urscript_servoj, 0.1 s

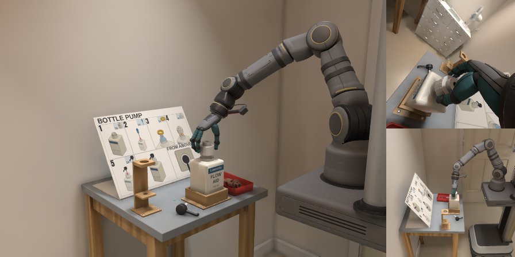R joints 37 27 51 109 21 39 -81, 458 150 981, 0 0 -100, 28 96 0, 54, tips 13 6 104, 18 73 105, 3 73 105. Torso joints 572. Base. Camera -284 938 1263, 70 -69 -20, -70 -71 0
servoj([0.6375, 0.4678, 0.8823, 1.8986, 0.3617, 0.6812, -1.4059])
rq_move(83)
set_thumb([0.013, 0.006, 0.104])
set_index([0.018, 0.073, 0.105])
set_middle([0.003, 0.073, 0.105])
set_torso([0.572])
set_base([0.000, 0.000, 0.0000])

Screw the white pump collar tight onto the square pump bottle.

servoj([0.5260, 0.7338, 0.8819, 1.5684, 0.1088, 1.1403, -1.7401])
rq_move(82)
set_thumb([0.013, 0.005, 0.104])
